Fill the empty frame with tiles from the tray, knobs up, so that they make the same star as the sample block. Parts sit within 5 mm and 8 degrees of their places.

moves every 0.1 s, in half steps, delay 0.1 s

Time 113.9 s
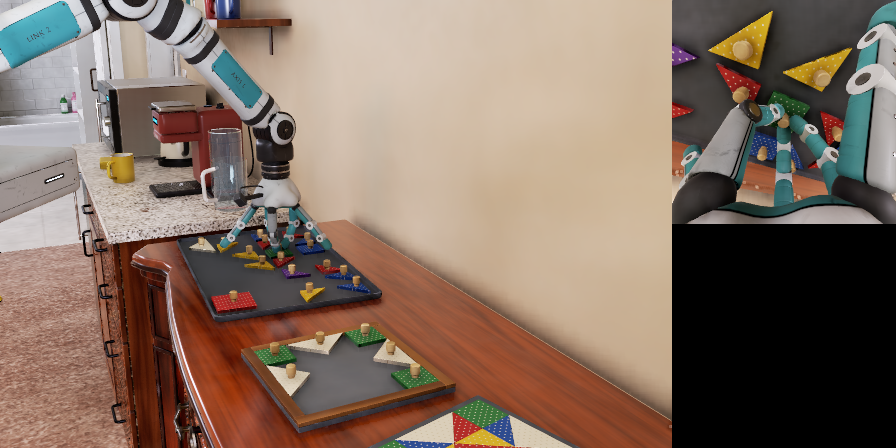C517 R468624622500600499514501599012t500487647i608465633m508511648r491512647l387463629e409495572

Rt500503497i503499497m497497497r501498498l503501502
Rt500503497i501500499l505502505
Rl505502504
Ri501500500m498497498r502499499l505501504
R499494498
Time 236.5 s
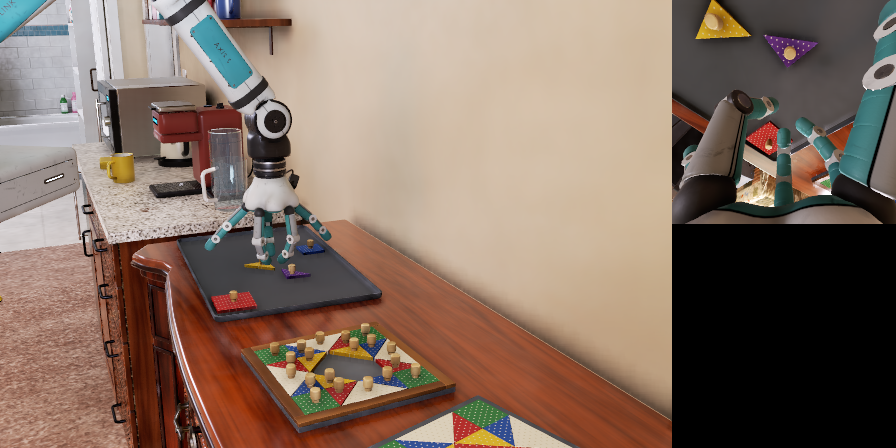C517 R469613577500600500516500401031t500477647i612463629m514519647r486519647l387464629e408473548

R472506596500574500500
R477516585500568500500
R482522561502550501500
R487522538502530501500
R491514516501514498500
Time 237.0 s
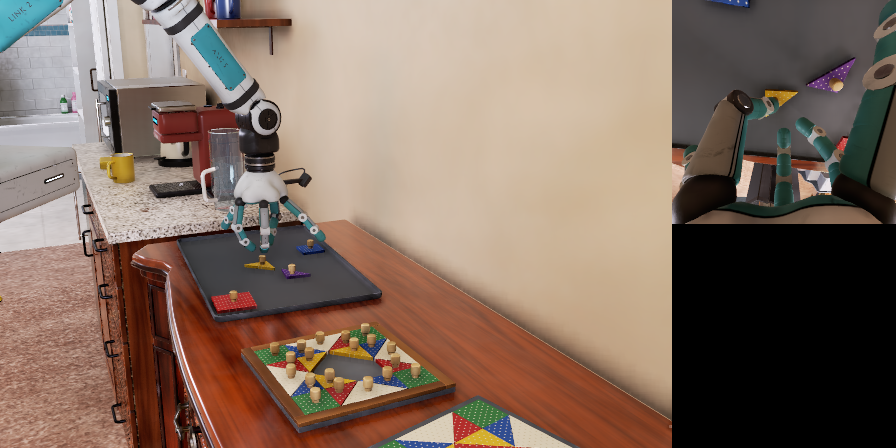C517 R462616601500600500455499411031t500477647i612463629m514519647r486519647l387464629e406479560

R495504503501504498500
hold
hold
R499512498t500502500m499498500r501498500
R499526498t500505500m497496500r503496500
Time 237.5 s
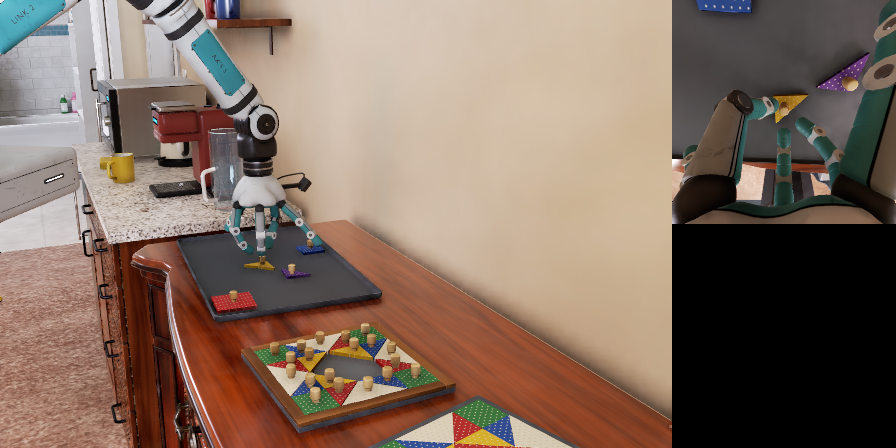C517 R461619603500600500449500414031t500477647i612463629m514519647r486519647l387464629e406480562

R498526499t500505500m497496500r503496500
R498518499t500505500m497495500r504495500
R498508499t500505500m497495500r504495500
R497502497t500505500m497495500r504495500
Rt500505500m496495500r504495500
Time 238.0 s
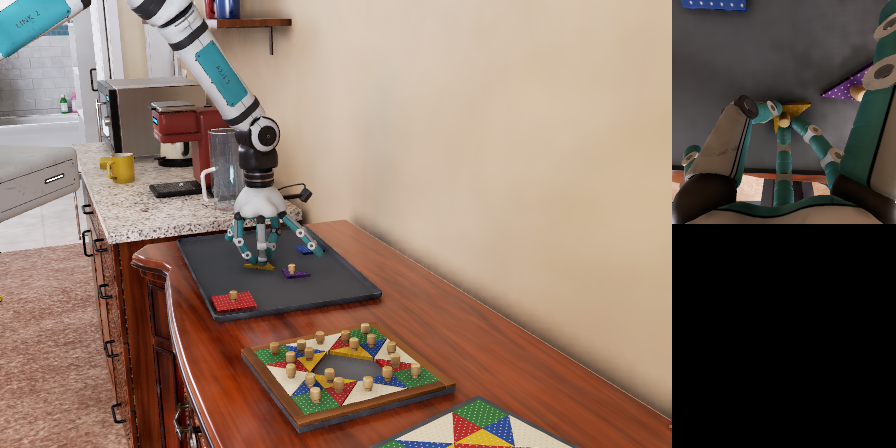C517 R462624603500600500449500414018t500483647i612463629m510514647r490514647l387464629e408484564

Rt500505500m496495499r504495499
Rt500501499m498498499r501498499
Rt500503497i499501501m498497497r502497497l502501502
R498496499i498501502l505501504
R498478499t500504498i497501503m498498498l506502505
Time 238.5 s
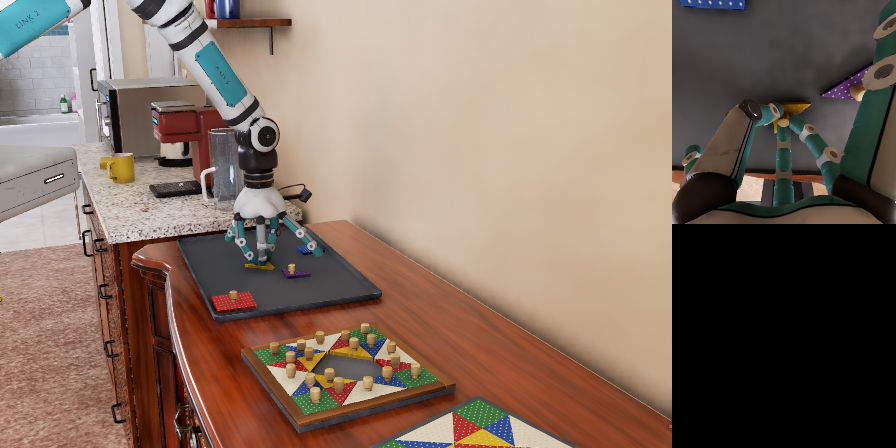C517 R461624603500600500449500414011t500486647i612463629m508510647r492510647l387464629e408484564

R497456497i497501503r502498499l506502505
R499444489500492500500t500503499i496501503l504501504
R506442479500478500500i496501504l503501503
R513452462500460500500
R520466447500442500500i496501503r502497498l499500499
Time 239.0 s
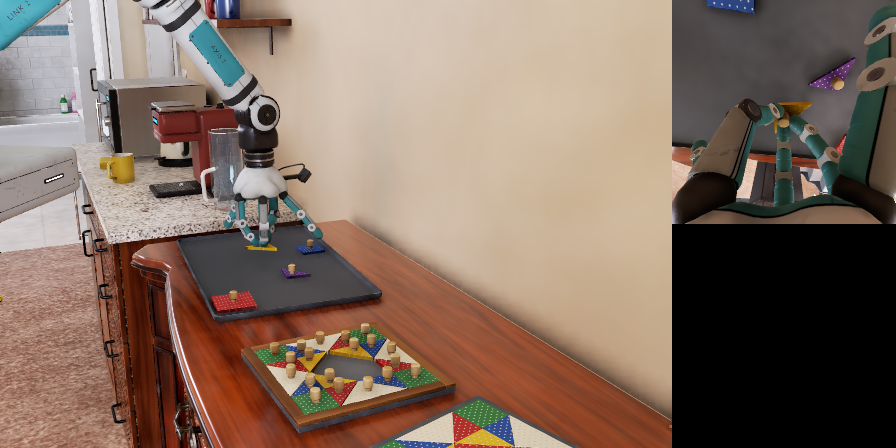C517 R463612600500600500460500409011t500486647i608465634m508510647r492511647l394466636e405477560

R526482433500426500500i499500501
R528494425499416502500
R529498421500412500500i499500500m499498499l501500500
R529498421500410500500i501500499l502500501
R529498421500410500500i501500499l503501502
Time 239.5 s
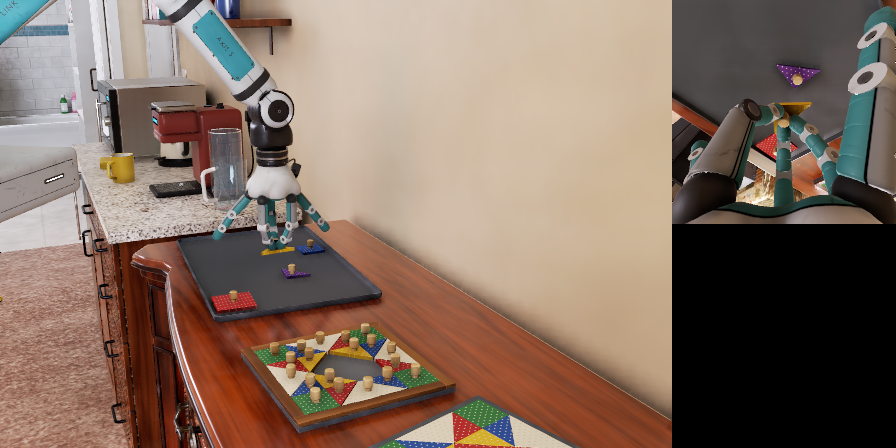C517 R471610581500600500532500405011t500486647i605465636m508510647r492510647l394466635e407474550

R529498421500412500500i499501501
R529498421500412500500
R529498421501410498500
R529498423499410498500
R529496423498412499500
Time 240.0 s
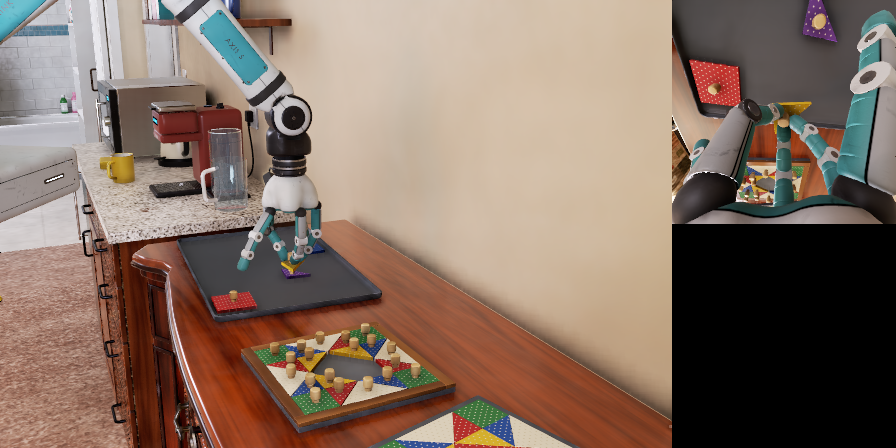C517 R480610560500600501592500461011t500486647i604466636m508510647r492510647l396467637e411474540

R529496423500412500500
R528498421500412500500
R529498421500410500500
R529498421500410500500
R529498421499412498500
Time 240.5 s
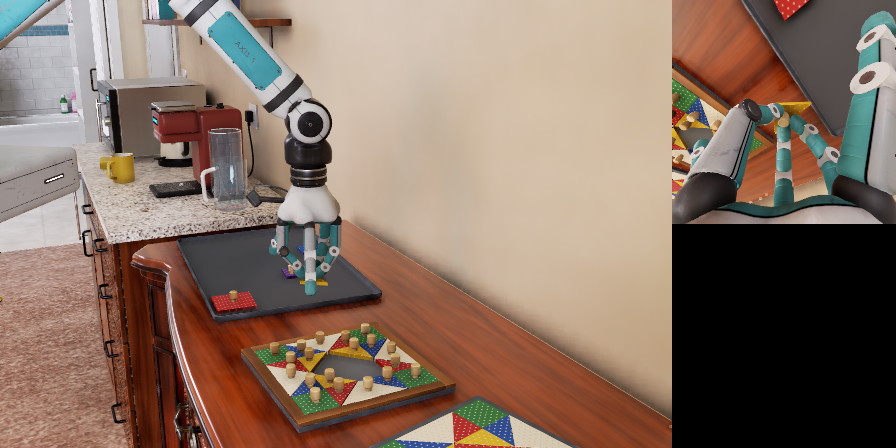C517 R489610539499600500591500542011t500486647i604466637m508510647r492510647l396467637e415476530

R527498422499412498500
R529498423500412500500
R529498421500410500500
R529498421500410500500
R529498423499412498500
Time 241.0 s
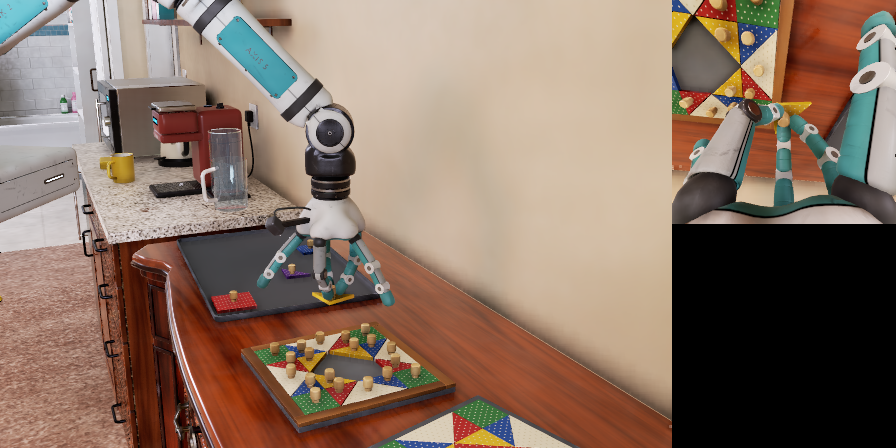C517 R498610518499600500529500596011t500486647i604466637m508510647r492510647l396467637e420480520

R529498423499412498500
R529498421500412500500
R528498421500412500500
R529500423501412498500
R525508430499420498500
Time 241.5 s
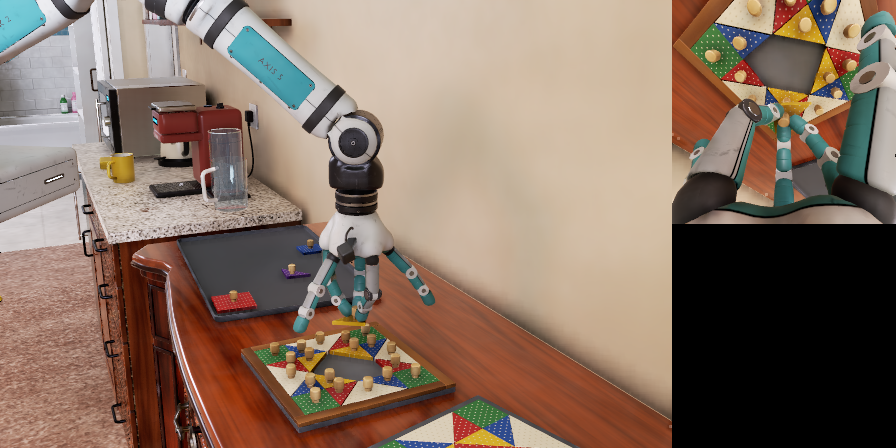C517 R507610497500600500449499586011t500486647i604466637m508510647r492510647l397467637e424487510

R520516439498432499500
R514522458500452500500
R509522476500470500500
R501514488499486498500
Rt500504498r502498499
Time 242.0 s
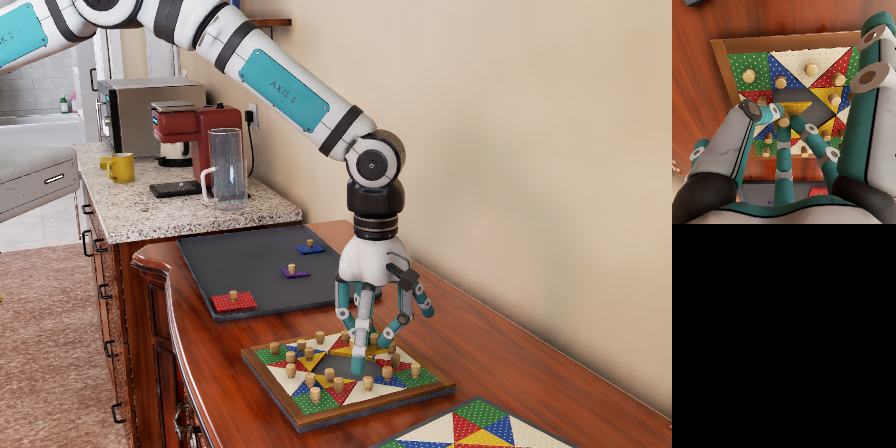C517 R512615485499600500415500552011t500486647i604466637m508510647r492510647l397467637e428497503

hold
R498496499500500500500
hold
hold
R498518499500504500500
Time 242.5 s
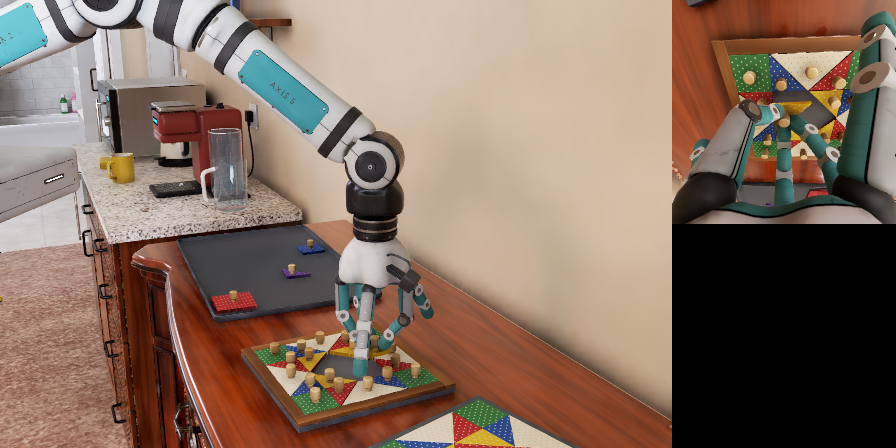C517 R512615485500600500415500552011t500487647i604466637m508510647r493511647l397467637e428497503

R498534499500506500500
R498536499
R499524498
R499512498
R501506496
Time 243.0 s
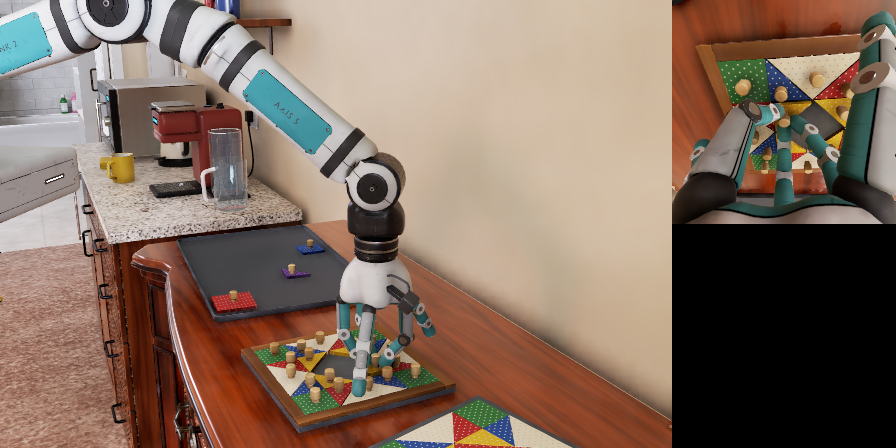C517 R512623485500600500416500554011t500487647i604466637m508510647r493511647l397467637e430502503

hold
R499500498
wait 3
Rt500502499m499499499r501498499
R496500499t500499500m500499500r500499500
Rm500501500r500501500
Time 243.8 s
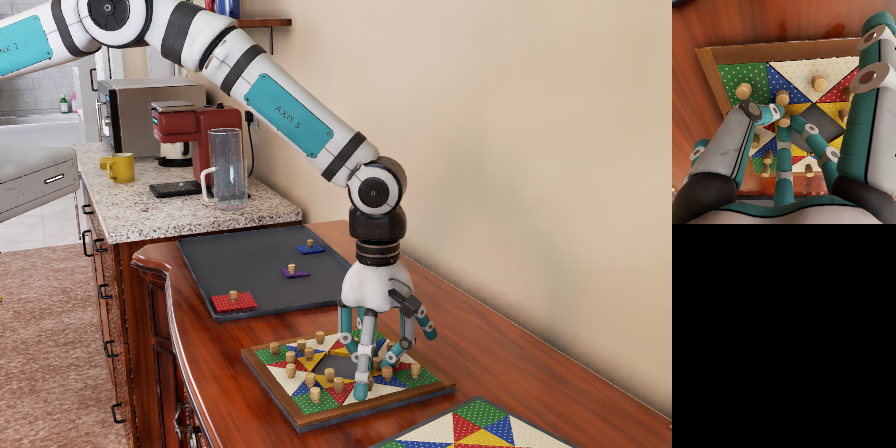C517 R513623484500600500416500554011t500487647i604466637m508511647r493511647l397467637e430503502

Rt500499500m501501500r499501500
R498498499t500499500
Rt500499500m501502500r499502500
Rt500495500i501500500m503504500r497504500l499500500
R498488499t500492500i504498496m504507500r495507500l495498496
R496470499i506498495m504506500l493498495
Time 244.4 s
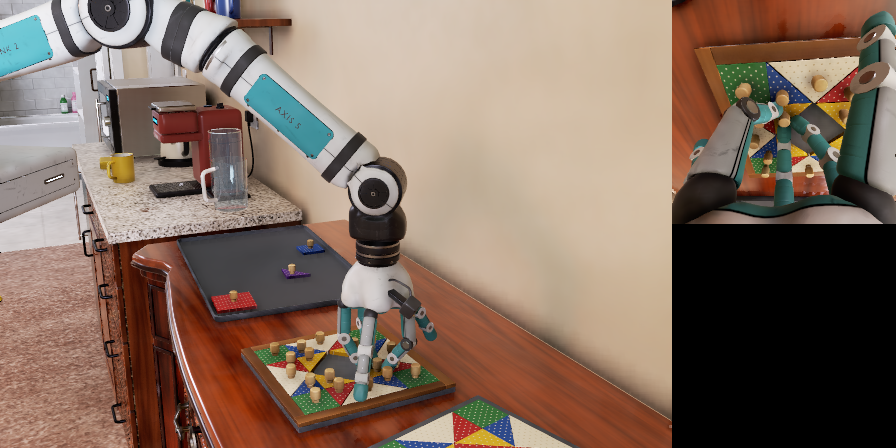C517 R513624484500600500416500554016t500484647i604466637m510513647r491513647l396466637e430503502

R493456502500502500500i507498494l494498494
R486450511500504500500r498502500l495498496
R473458528500508500500i503499497l497499497
R456476550500512500500
R440492568502516501500
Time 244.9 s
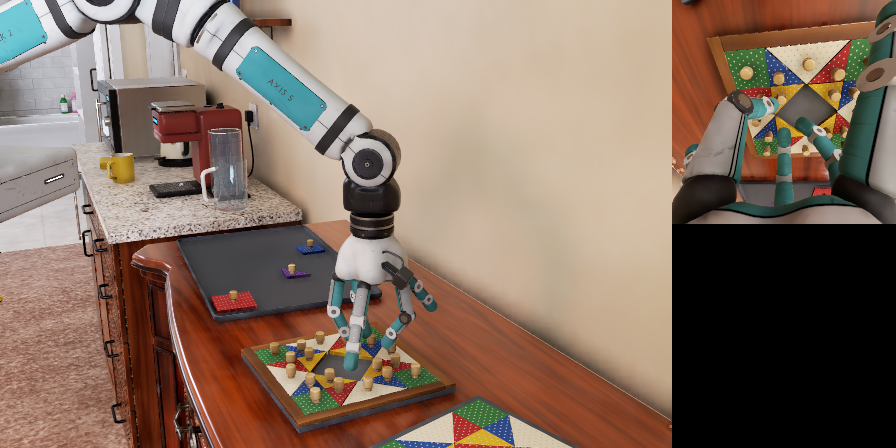C517 R510614487500600499418500557030t500477647i612464630m514518647r486519647l388464630e427494504

R430498584502518501500
R422498588500520500500
R420498589500522500500
R422498590500522500500
R422498590502522501500
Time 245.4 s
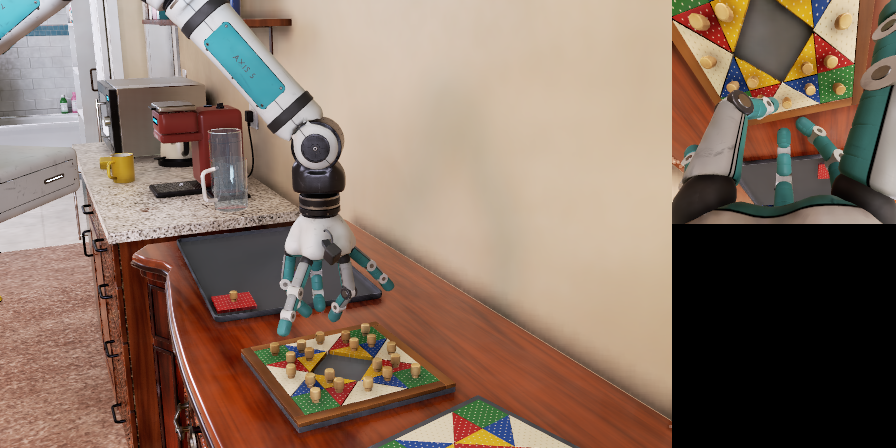C517 R493613507501600500428501569031t500477647i612464629m514519647r486519647l388464629e418478515

R422498590502520501500
R422498590501520502500
R422498590501522502500
R422498590500522500500
R425502584500520500500
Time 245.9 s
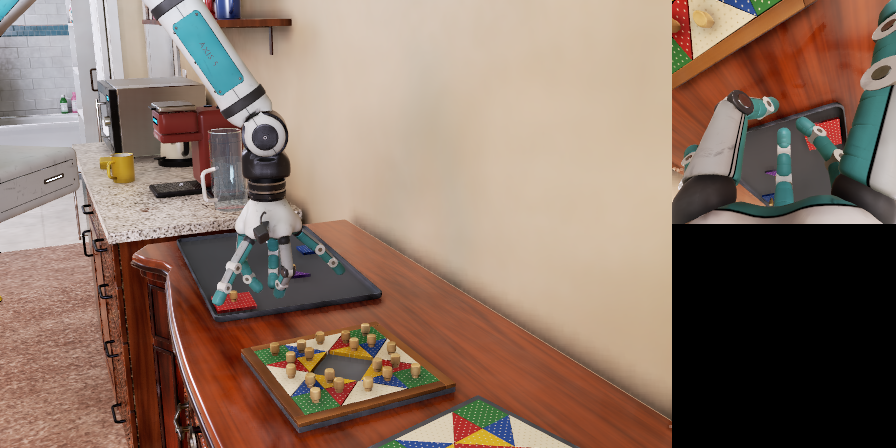C517 R470613534500600500445500584031t500477647i612464629m514519647r486519647l388464629e409469527

R432512576502518501500
R445520559502514501500
R464524537502508501500
R480520519502504501500
R490510505
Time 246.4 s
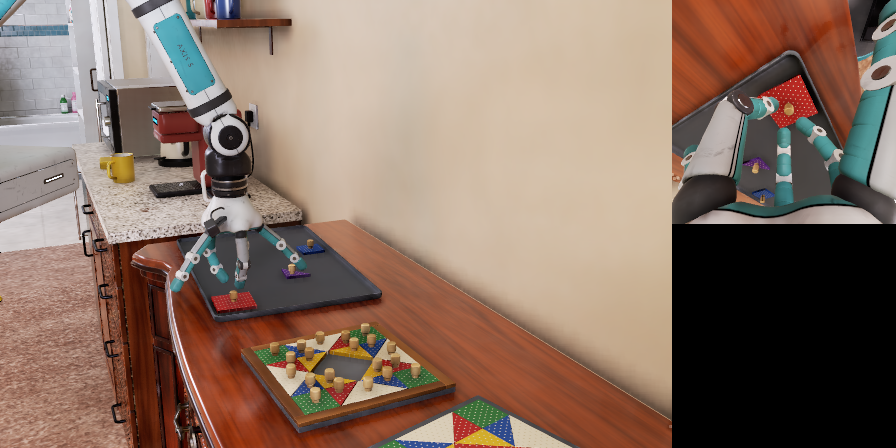C517 R454617553501600500458501591031t500477647i612464629m514519647r486519647l388464629e404466537

R496500501
R498498499500500500500
hold
hold
R498512499t500504500m498497500r503497500
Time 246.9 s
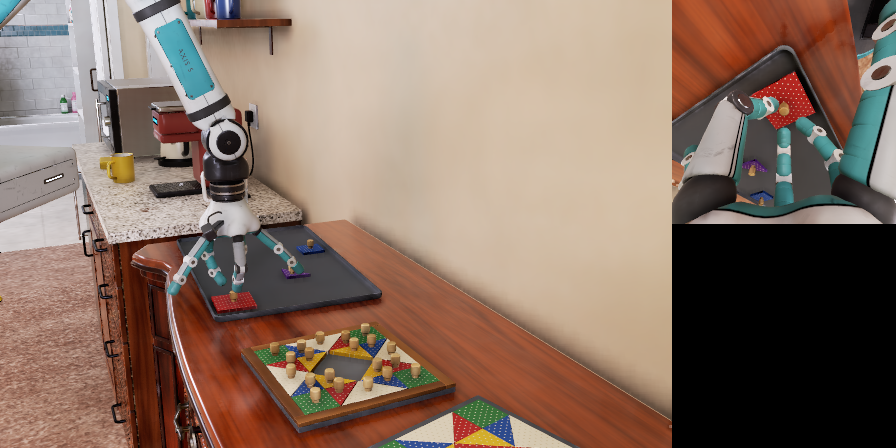C517 R453618554500600500459500591031t500477647i612464629m514519647r486519647l388464629e405467538

R498526499t500506500m497496500r504495500
R498528499m496495500
R497520497t500506499m496495499r504494499
R497510497t500506499m496495499r504494499
Rt500505500m497495500
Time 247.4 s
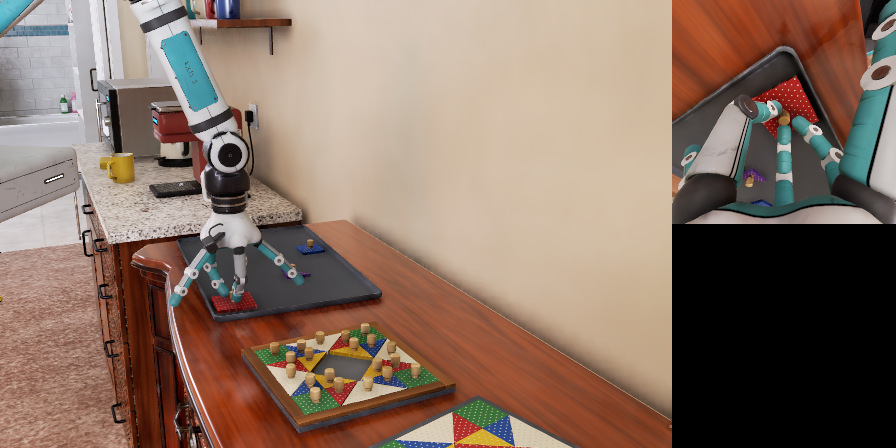C517 R453624554500600500459500591020t500482647i612464629m511515647r490515647l388464629e408471539

Rt500504500m497496500r503496500
Rt500499500m498498500r500499500
R498498499t500502498i499500501m498498498r502497498l501500501
Rt500503498i496501503l504501504
R498496499t500505498i495501504r503497498l505501504
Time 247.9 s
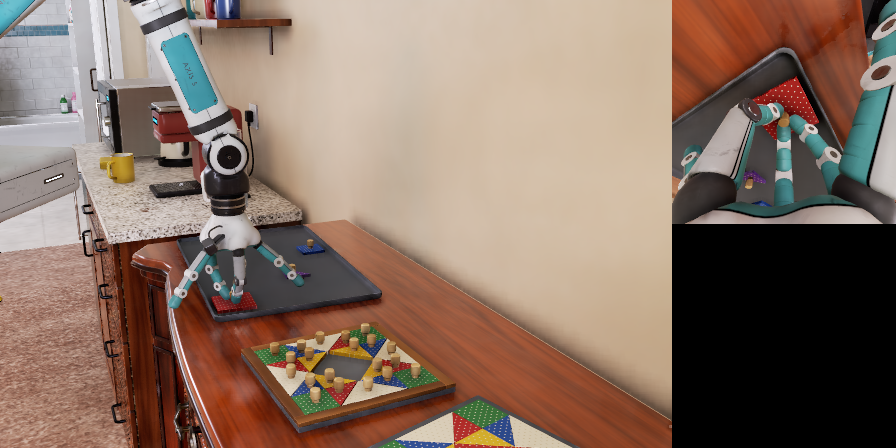C517 R453625554500600500459500591011t500486647i612464629m508510647r492510647l388464629e409471539

R499476498i495502504l506502505
R499456496m498498499l503501503
R504444487500504500500i497501502l503501503
R514444475500508500500
R531454453500512500500i498500502m498497498l500500499
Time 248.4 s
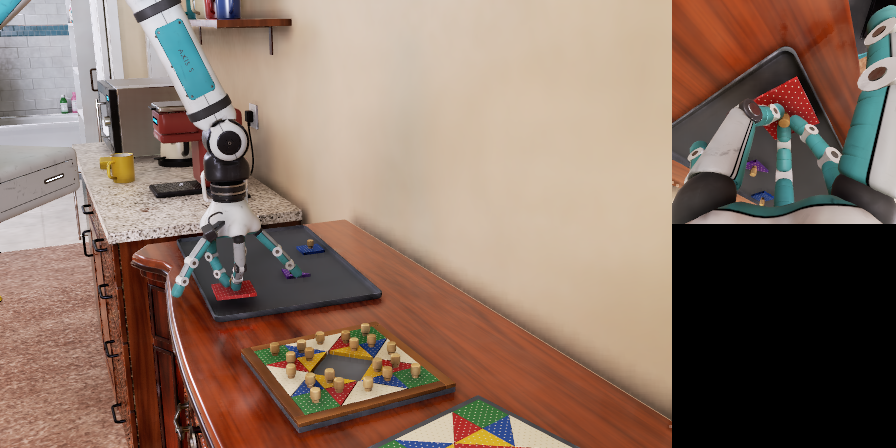C517 R454617553500600500460500592011t500487646i606466634m508511647r492511647l393465635e404466537

R547466432500518500500
R561480414500524500500
R566494403500528500500i498501501
R567500399500530500500
R567498399500530500500
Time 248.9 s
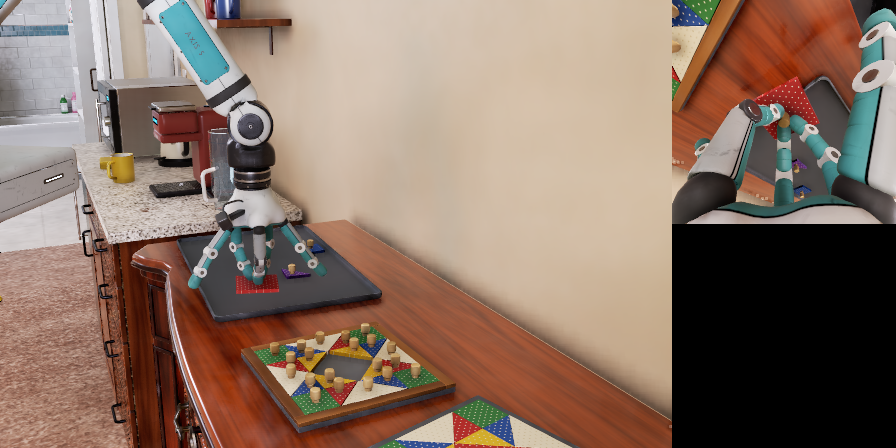C517 R468610534500600500478500597010t500487647i604466636m508511647r492511647l397466638e406466526

R567498399498528499500
R569498399498528499500
R569498401498530499500
R567500401499530498500
R560508409499526498500
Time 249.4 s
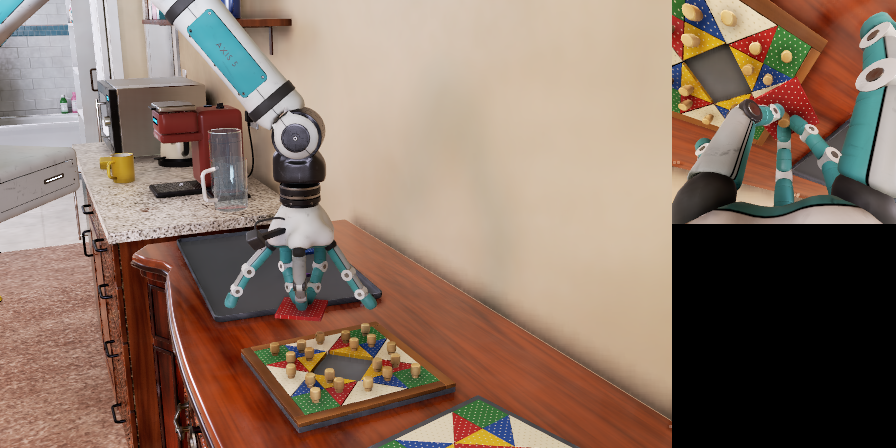C517 R488610507499600500506500600010t500487647i603466636m508511647r493511647l397466638e415475514

R552516423500522500500
R535522446500516500500
R520522466499508498500
R508512486499504498500
hold
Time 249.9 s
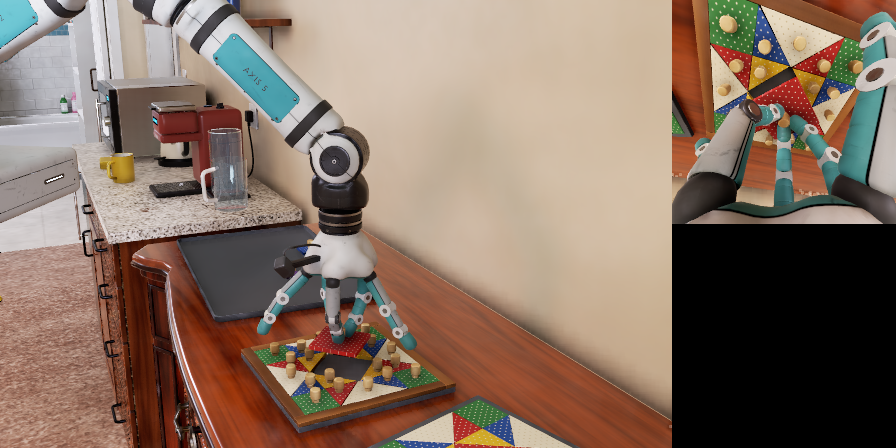C517 R501615489499600500523500597010t500487647i603466636m508511647r493511647l397466638e423487505

hold
hold
R498518499
R496536499500498500500
R496536499
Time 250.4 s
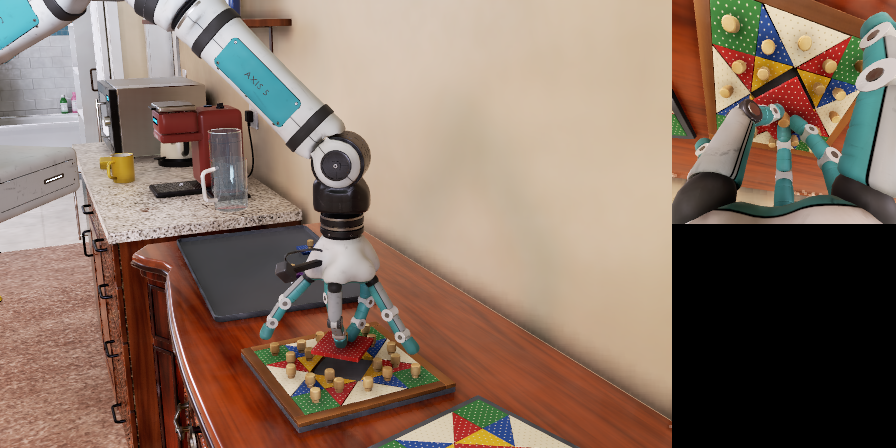C517 R501616489500600500524500597010t500487647i603466636m508511647r493511647l397466638e424489505

R498524499
R496514499
R496504499
R496500499
hold
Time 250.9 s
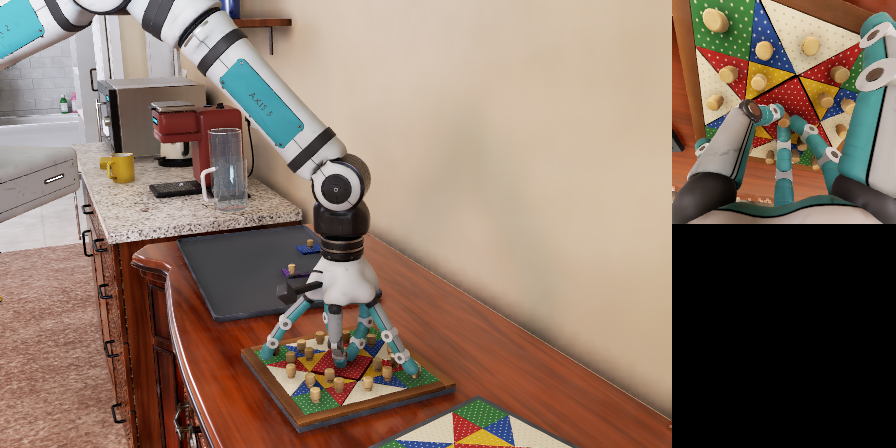C517 R501623489500600500523500597010t500487647i603466636m508511647r493511647l397466638e426493504

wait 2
R498500499t500502499m499499499r501498499l497499498
R498502499t500499500m500499500r500499500l499500500
Rm500501500r500501500
Rt500499500m501501500r499501500
Rt500499500r499502500l501500501
Rt500499500m501501500r499502500l500499500
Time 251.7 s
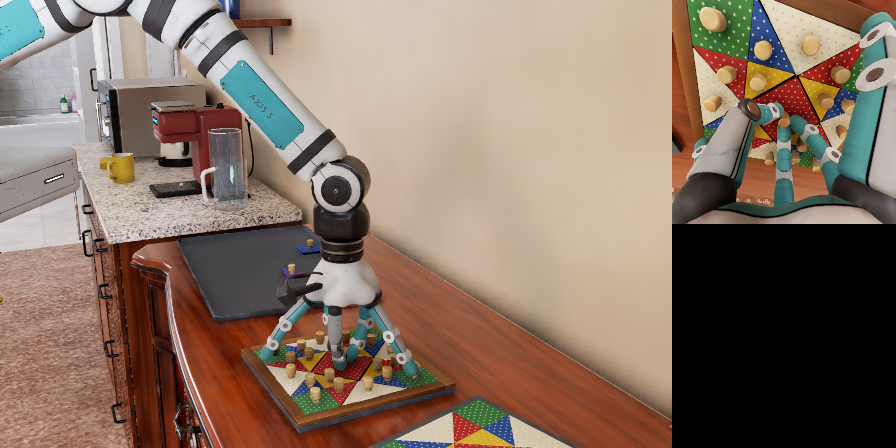C517 R501624489500600500523500597013t500485647i603466636m509512647r492511647l397466637e426493504

Rt500495500m503504500r496505500l501500501
Rt500492500i505498497m505507500r493509500l495499496
Ri506498496l494498495
Ri506498495r497504500l492498493
R496494499t500499500i505499496m500501500r500500499l493498494
R496478499t500497500m502503500r499501500l496499497
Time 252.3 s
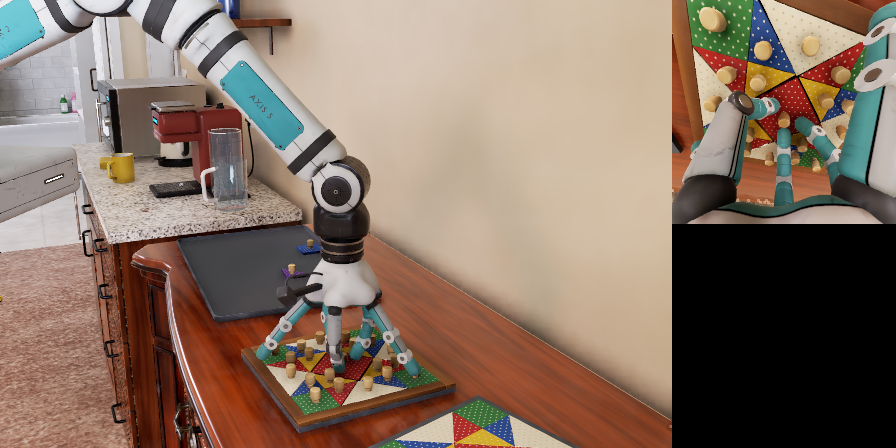C517 R501624489500600500523500597030t500477647i608465633m514518647r486519647l393465634e426493504

R498462499t500494500i503499498m503505500r497504500l496499496
R498464499t500491500m506508500r495508500
R494472498
R487464500r497504500
R476450503t500498500
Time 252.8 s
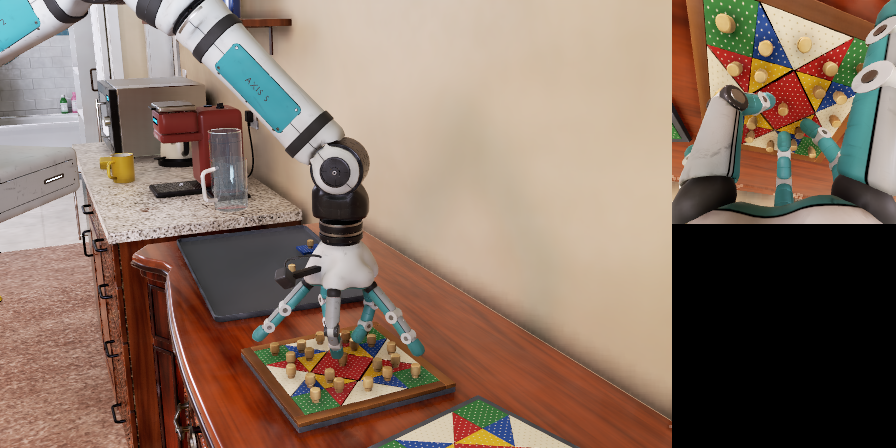C517 R500617489500600500523500597045t500469647i612464630m518525647r482525646l388464630e424488505

R460436507i502499498
R447428509
R433424514
R423426515
R409426517
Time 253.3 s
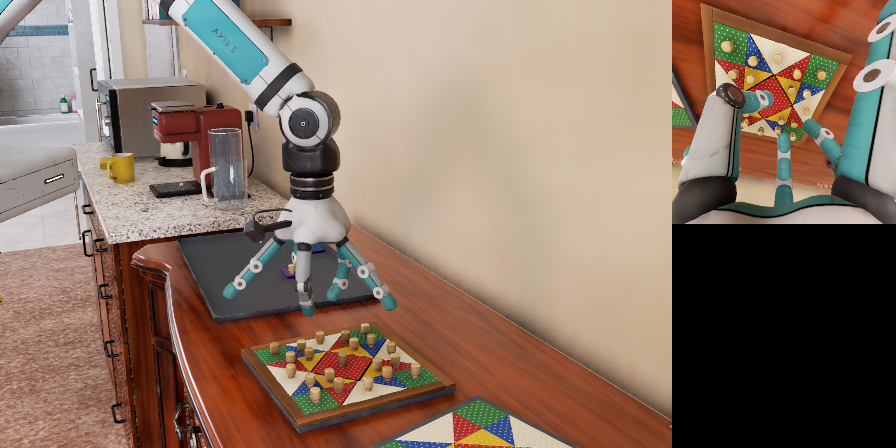C517 R489600491500600500523500597049t500467647i613463629m519526647r481526646l387464629e411472507

R403426519
R403432519
R411444518
R434460512
R458476507
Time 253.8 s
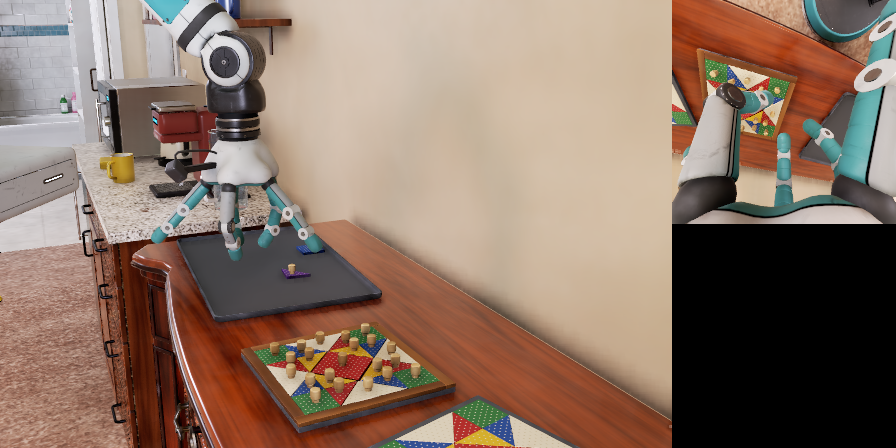C517 R464582496501600500523500597049t500467647i613463629m519526647r481526646l387464629e387454512

R480490503
R494496500
hold
hold
hold
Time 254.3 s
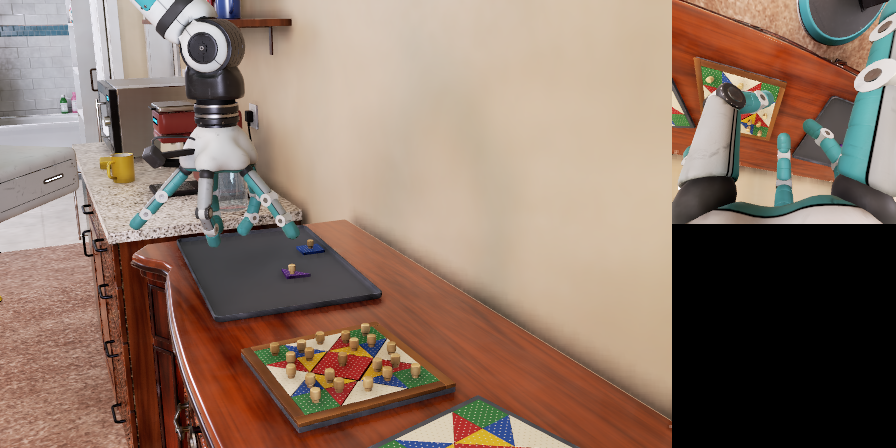C517 R459579497500600500523500597049t500467647i613463629m519526647r481526646l387464629e382452513

hold
hold
hold
hold
hold
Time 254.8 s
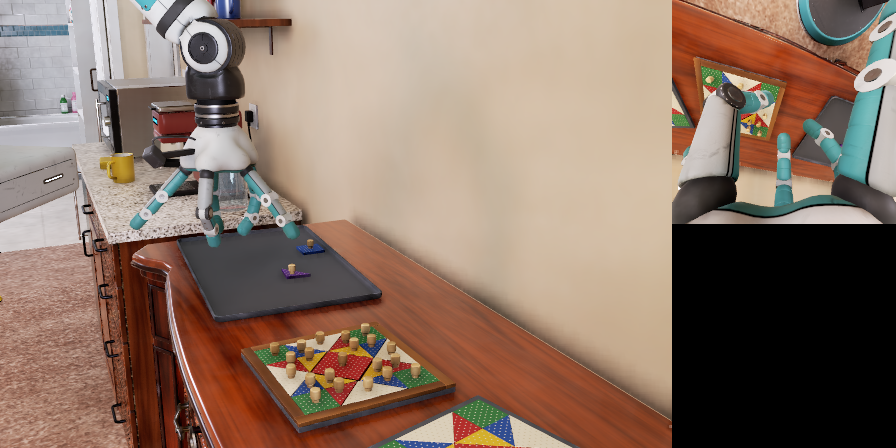C517 R459579497500600500523500597049t500467647i613463629m519526647r481526646l387464629e382452513

hold
hold
hold
hold
hold
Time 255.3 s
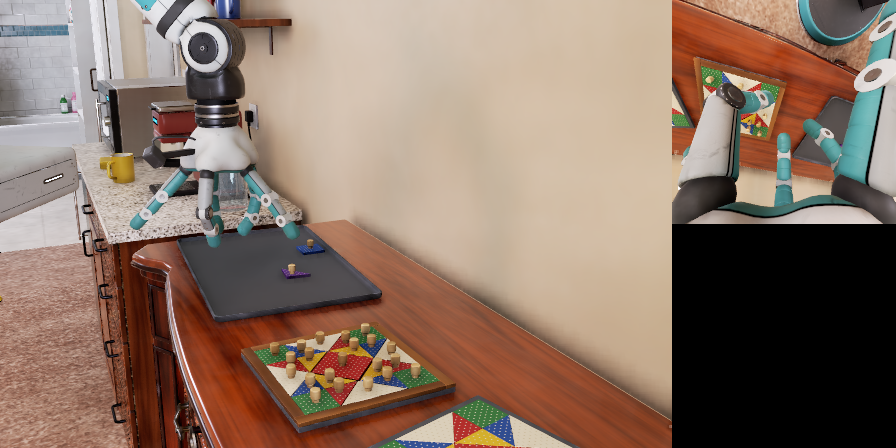C517 R459579497500600500523500597049t500467647i613463629m519526647r481526646l387464629e382452513

done
